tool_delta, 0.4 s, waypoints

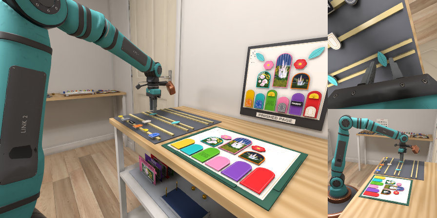R -62 205 879, 0 100 0, -44 0 90, 37. Base. Camera 249, 0 23 97, 100 -1 0

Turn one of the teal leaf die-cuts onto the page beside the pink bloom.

R499500522 B500500500
